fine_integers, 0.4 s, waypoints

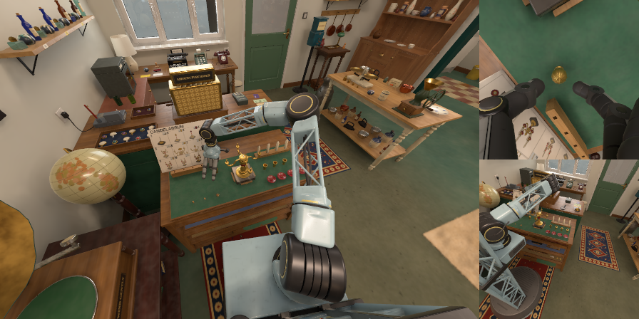R 698 259 103, -1 -1 -100, -94 34 1, 42, tips 0 -34 176, 30 124 158, 0 31 178, -30 123 158. Base. Head -8 49. Camera 18 193 909, 65 -9 -75, -14 -99 0
69750,25852,10342,17935,-25656,-25,4160,0,-3406,17557,3034,12364,15801,0,3084,17765,-3034,12331,15827,0,0,0,-1398,8537

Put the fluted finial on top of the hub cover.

69781,25946,9931,18009,-25675,-32,4355,0,-3473,17546,3034,12557,15594,0,3223,17786,-3034,12528,15612,0,-1,0,-1419,8543
